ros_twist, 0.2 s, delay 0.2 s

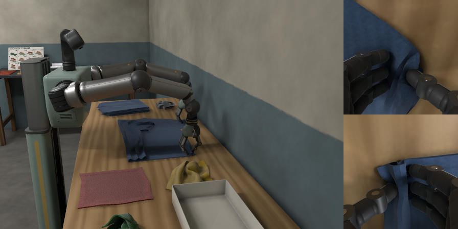R 656 -141 17, -4 0 -100, -99 -14 4, 15, tips 0 -13 141, 23 19 145, 0 20 145, -23 20 145. L 685 368 17, -2 0 -100, 99 14 -2, 21, tips 0 16 141, 23 -23 145, 0 -23 145, -23 -23 145. Base. Camera 450 -1653 674, 7 95 -29, 100 -7 0

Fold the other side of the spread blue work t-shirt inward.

right_twist: {linear: {x: -0.009, y: -0.001, z: -0.002}, angular: {x: 0.00, y: 0.00, z: 0.00}}
right_gripper: {position: 0.016}
right_thumb: {thumb_x: 0.000, thumb_y: -0.007, thumb_z: 0.006}
right_index: {index_x: 0.000, index_y: 0.000, index_z: 0.005}
right_middle: {middle_x: 0.000, middle_y: -0.002, middle_z: 0.005}
right_ring: {ring_x: 0.000, ring_y: 0.000, ring_z: 0.000}
left_twist: {linear: {x: -0.010, y: 0.000, z: -0.001}, angular: {x: 0.00, y: 0.00, z: 0.00}}
left_gripper: {position: 0.020}
left_thumb: {thumb_x: 0.000, thumb_y: 0.000, thumb_z: 0.000}
left_index: {index_x: 0.000, index_y: 0.000, index_z: 0.000}
left_middle: {middle_x: 0.000, middle_y: 0.005, middle_z: 0.005}
left_ring: {ring_x: 0.000, ring_y: 0.004, ring_z: 0.005}
cmd_vel: {linear: {x: 0.000, y: 0.000}, angular: {z: 0.00}}
